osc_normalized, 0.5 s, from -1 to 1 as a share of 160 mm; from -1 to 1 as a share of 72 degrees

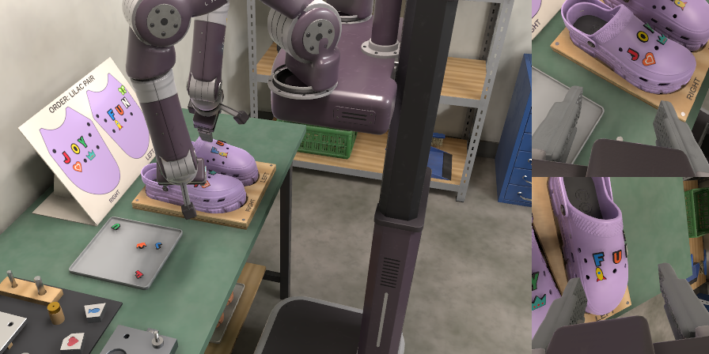R 347 -3 206, 23 -58 -78, 0 -80 60, 70. L 320 220 192, 32 -64 -70, -92 -40 -5, 70. Base. Camera -174 1099 903, 26 -77 -58, -95 -31 -1

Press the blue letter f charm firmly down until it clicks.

[-0.010, 0.037, 0.183, 0.001, 0.000, 0.002, -0.49, 0.000, 0.000, 0.000, 0.000, 0.000, 0.000, -0.48, 0.000, 0.000, 0.000]
